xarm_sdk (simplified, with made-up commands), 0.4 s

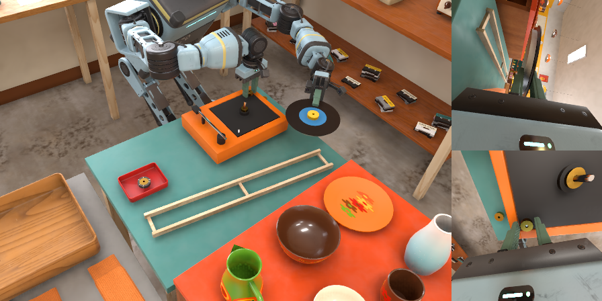R 515 -104 76, 0 0 -100, -14 -99 0, 31. L 765 -73 132, 43 -90 -1, 1 0 100, 13. Camera 1231 -1097 1030, -44 54 -72, 75 66 3
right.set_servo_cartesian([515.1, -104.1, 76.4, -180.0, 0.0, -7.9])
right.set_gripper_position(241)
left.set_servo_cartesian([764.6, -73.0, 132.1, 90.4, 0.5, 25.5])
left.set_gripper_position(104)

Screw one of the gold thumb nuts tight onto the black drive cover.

right.set_servo_cartesian([514.9, -103.1, 77.3, -180.0, -0.4, 43.9])
left.set_servo_cartesian([764.2, -72.7, 133.7, 89.7, 0.5, 25.5])
left.set_gripper_position(0)
